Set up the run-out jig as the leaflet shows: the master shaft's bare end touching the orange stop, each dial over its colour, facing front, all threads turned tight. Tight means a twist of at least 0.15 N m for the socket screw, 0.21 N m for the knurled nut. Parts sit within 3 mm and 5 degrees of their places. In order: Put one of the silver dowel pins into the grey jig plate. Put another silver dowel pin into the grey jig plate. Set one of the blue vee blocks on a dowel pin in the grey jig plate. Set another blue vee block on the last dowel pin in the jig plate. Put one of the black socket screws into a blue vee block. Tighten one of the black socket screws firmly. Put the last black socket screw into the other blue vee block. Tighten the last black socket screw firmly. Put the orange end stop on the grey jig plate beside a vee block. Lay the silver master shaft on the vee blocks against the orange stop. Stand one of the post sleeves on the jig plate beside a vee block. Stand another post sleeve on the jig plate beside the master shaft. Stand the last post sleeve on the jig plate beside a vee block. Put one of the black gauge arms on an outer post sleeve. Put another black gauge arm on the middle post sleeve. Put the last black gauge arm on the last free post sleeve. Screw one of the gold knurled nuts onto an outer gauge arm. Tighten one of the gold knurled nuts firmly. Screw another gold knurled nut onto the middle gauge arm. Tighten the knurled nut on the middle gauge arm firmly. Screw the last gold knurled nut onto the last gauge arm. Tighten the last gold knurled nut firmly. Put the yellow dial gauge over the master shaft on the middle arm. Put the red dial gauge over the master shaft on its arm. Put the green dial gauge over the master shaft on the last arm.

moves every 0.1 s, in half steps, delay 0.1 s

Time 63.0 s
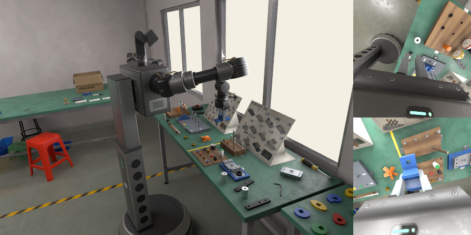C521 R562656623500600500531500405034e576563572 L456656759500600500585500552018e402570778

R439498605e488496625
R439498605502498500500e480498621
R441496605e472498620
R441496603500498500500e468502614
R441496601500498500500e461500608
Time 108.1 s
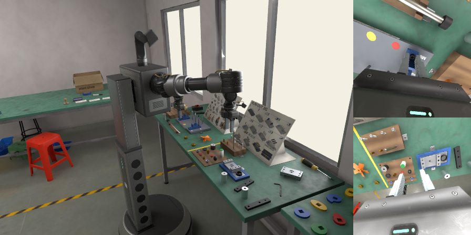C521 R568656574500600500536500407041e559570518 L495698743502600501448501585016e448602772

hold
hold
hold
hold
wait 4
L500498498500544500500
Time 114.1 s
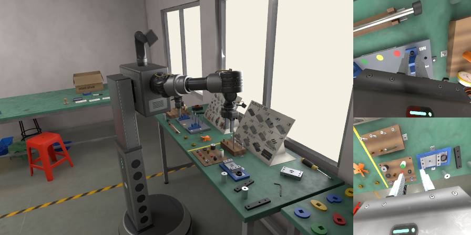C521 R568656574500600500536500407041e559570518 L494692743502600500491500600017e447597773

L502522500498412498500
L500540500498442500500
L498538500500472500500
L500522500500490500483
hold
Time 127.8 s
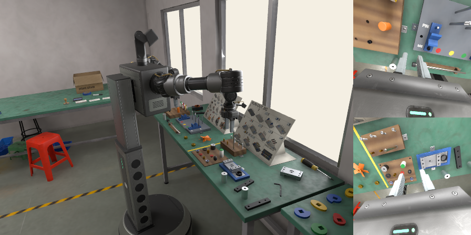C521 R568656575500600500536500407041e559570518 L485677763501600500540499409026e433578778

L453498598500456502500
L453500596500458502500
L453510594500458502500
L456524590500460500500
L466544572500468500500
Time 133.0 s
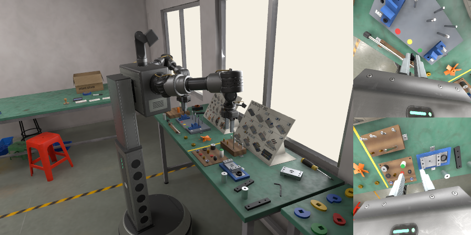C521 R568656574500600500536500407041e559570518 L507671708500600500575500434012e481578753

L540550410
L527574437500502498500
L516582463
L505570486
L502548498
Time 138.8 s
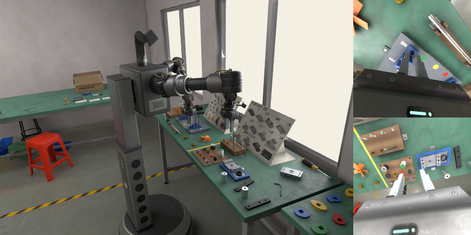C521 R568656574500600500536500407041e559570518 L514691691502600500417502556016e496584736

L500500500498376500500
L500500500498376498500e494520506
L500500500498376498500
L498500500498378500500
L500500500496376500500
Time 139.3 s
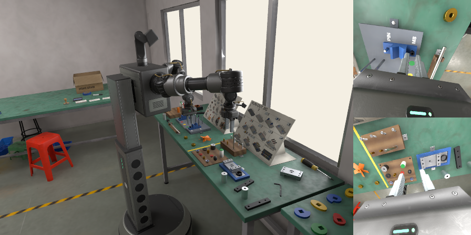C521 R568656574500600500536500407041e559570518 L515691691502600501411502454016e494590738

L500502500498376498500
L500500500498376498500
L498500500498378500500e494520504
L500500500498378500500
L500500500498376500500
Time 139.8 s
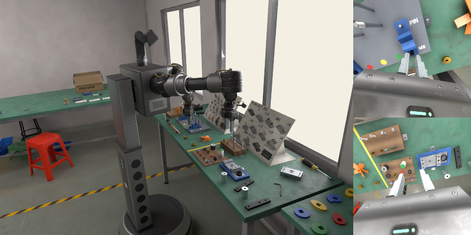C521 R568656574500600500536500407041e559570518 L514691691502600501498501400016e491596740

L500500500498376498500e500498500
L500500500498376498500
L500500500498376500500e500500500
L498500500496376500500e502496498
L500500500498376500500e502494500
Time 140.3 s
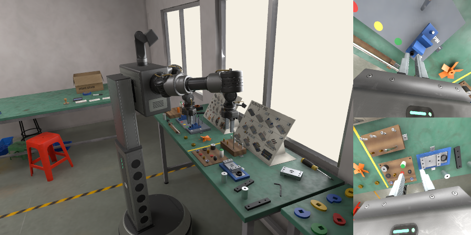C521 R568656574500600500536500407041e559570518 L514691691502600501587499451016e491596741

L500500500498376498500
L500500500498376500500e502498498
L498500500496378500500e502490500
L500498500498378500500
L500500500498376500500e500502500
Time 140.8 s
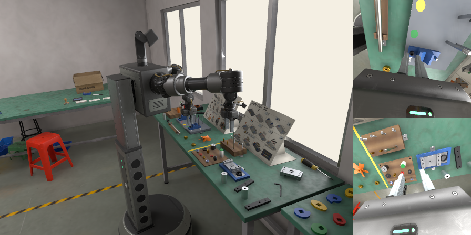C521 R568656574500600500536500407041e559570518 L514691691502600500584498554016e491596741

L500500500498376498500e502496498
L500500500498376498500
L500500500498384500500
L500502500498424500500
L498508500
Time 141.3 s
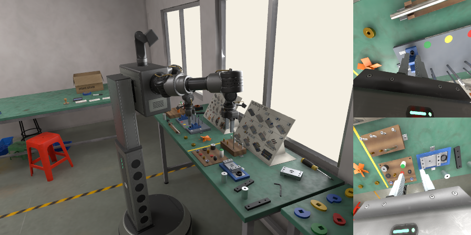C521 R568656574500600500536500407041e559570518 L515691691502600501497499600016e491598741

L498524500
L500538500500500500500
L500536500
L500522500500500500484
Le500502500
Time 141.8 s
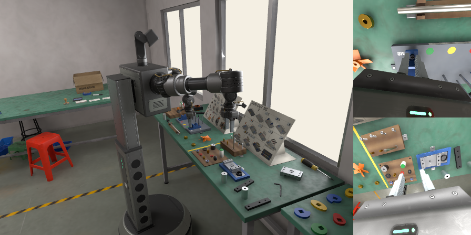C521 R568656574500600500536500407041e559570518 L515698691502600501491499600016e490604740

L500502500
hold
hold
hold
hold
L500500500500544500500
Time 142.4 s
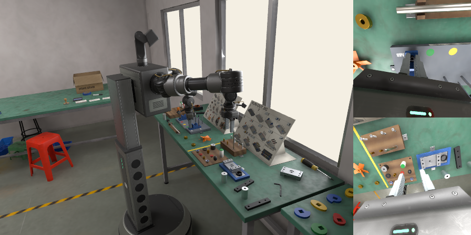C521 R568656574500600500536500407041e559570518 L514698691502600501491499600012e490603740

L500500500502588500500e508478498
L500500500502612500500
L500500500502614500500
L500500500502614500500e511478489
L500500500504614500500
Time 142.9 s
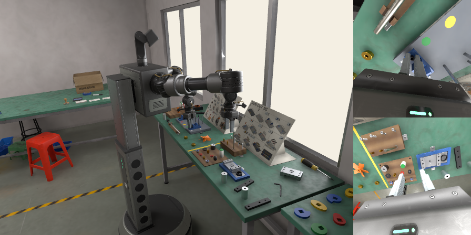C521 R568656574500600500536500407041e559570518 L514698691502600500571499570012e492598739

L500500500504614500500
L500500500504614500500e513472487
L500500500502616500500
L500500500502614500500
L500498500502614500500
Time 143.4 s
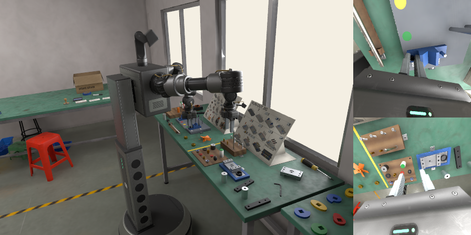C521 R568656574500600500536500407041e559570518 L514698691502600500598498479012e495592736

L500498500504614500500
L500498500504614500500e504492496
L500498500504614500500
L500498500502614500500e498502502
L500498500502614500500
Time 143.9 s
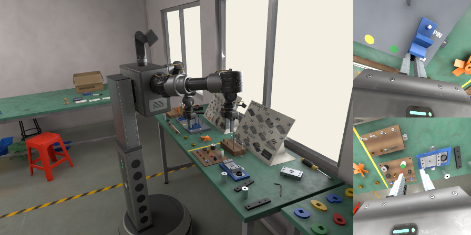C521 R568656574500600500536500407041e559570518 L514698691502600500535500406012e496590735

L500498500502614500500e498502502
L500498500504614500500e500502500
L500498500504614500500
L500498500504614500500e500500500
L500498500502616500500
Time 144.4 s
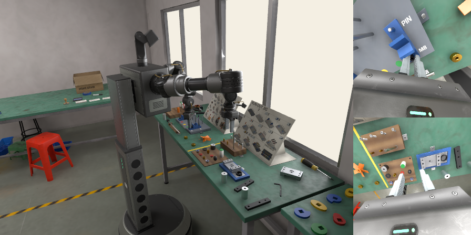C521 R568656574500600500536500407041e559570518 L514698691502600501441502420012e496590735

L500498500502614502500e496504506
L500498500502614500500
L500498500504614500500e498506502
L500498500504614500500
L500498500502614500500
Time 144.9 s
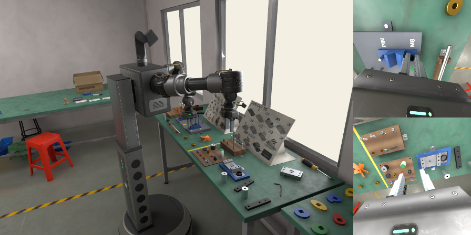C521 R568656574500600500536500407041e559570518 L514698691502600501400502506012e496590735

L500498500502614500500
L500498500502608500510
L500498500502572500505
hold
hold
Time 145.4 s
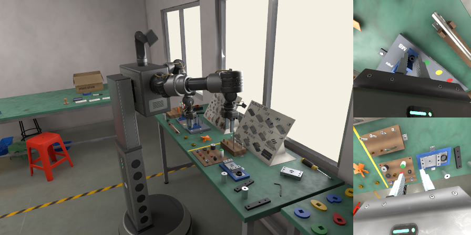C521 R568656574500600500536500407041e559570518 L515698691503600500429502570022e497586733

hold
hold
hold
hold
L498474500
L498452500
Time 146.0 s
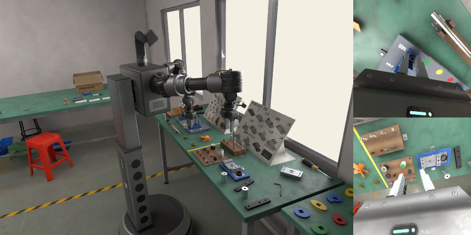C521 R568656574500600500536500407041e559570518 L514697691502600500429502570017e497585733

L500456500
L500482500500492502500
L500496500500454502500
L500500500498410500500
L498502500498384498500
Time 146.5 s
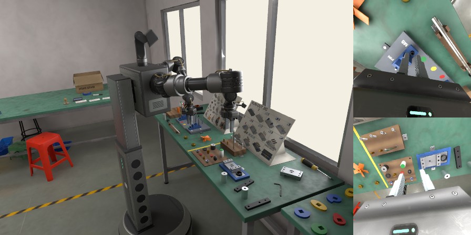C521 R568656574500600500536500407041e559570518 L515691691502600501411502545017e496582735

L498500500498378498500
L500500500498376500500
L500500500498376500500
L500500500498378500500e493518510
L500500502498378498500
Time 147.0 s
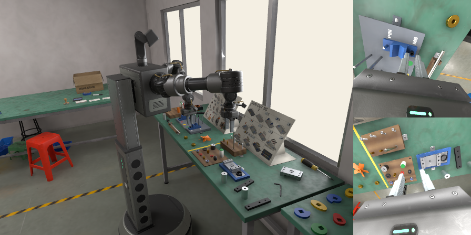C521 R568656574500600500536500407041e559570518 L514691691502600501418502443017e494589738

L500500500498378498500
L498502500498376498500
L500500500498378498500
L500500500496376500500e492520506
L500500500496376500500
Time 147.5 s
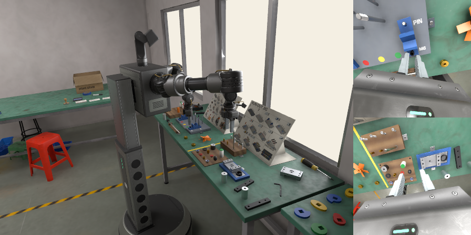C521 R568656574500600500536500407041e559570518 L514691691502600500510500401017e492595740

L500500500498376500500
L500500500498378500500e502498498
L500500500498378498500
L500500500498378498500e498502502
L498500500498376500500e502498498
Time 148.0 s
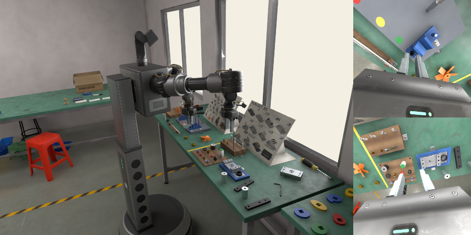C521 R568656574500600500536500407041e559570518 L514691691503600500592498461017e491597741

L500500500498376500500e504492498
L500500500498376500500
L500498500498376500500e500500500
L500498500496376498500e500496500
L500500500498376498500
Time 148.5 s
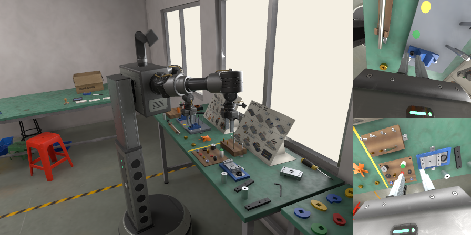C521 R568656574500600500536500407041e559570518 L515691691502600501578498563017e491596740

L498502500498378500500e500502500
L500500500496378500500e502496498
L500500500496384498500
L500502500498424500500
L498508500500468500500
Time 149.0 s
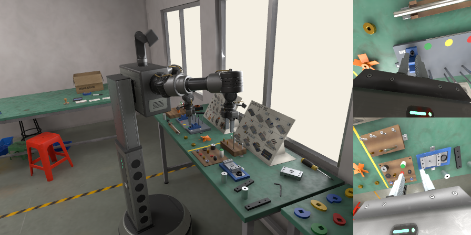C521 R568656574500600500536500407041e559570518 L514692691502600500493500600017e491598741

L500524500
L498538500
L500534500e498522496
L500522500500500500483e500508498
hold
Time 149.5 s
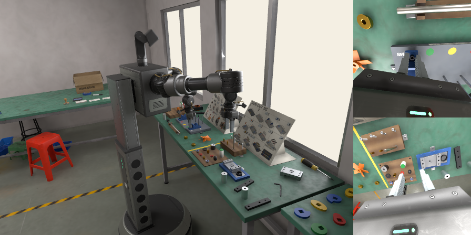C521 R568656574500600500536500407041e559570518 L514698691502600501491499600013e491602740

hold
L500502500
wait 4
L500502500500544500500
L500502500502588500500
L500502500502612500500e510478494
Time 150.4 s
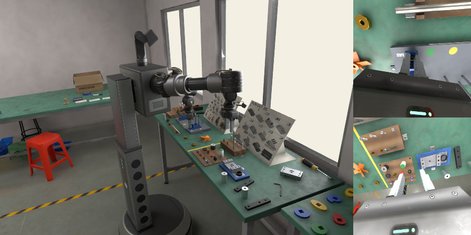C521 R568656574500600500536500407041e559570518 L514698691502600500509499600012e491601740

L500502500502616502500
L500502500504614502500
L500502500504616500500e513474487
L500502500502616500500
L500502500502616500500
